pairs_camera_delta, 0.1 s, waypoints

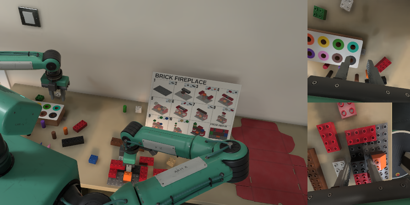R -102 265 1125, -12 72 68, -9 68 -73, 39. L -447 -23 1249, -12 72 68, 99 15 2, 39. Base. Camera 1012, 11 -72 -68

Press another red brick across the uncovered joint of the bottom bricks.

R: position x=+2 y=-11 z=-10 rotation rx=+0.0 ry=+0.3 rz=-0.3 | L: position x=-1 y=+0 z=+0 rotation rx=-0.5 ry=+0.6 rz=-0.1 | base forward=+0 left=+0 turn_left=+0.0
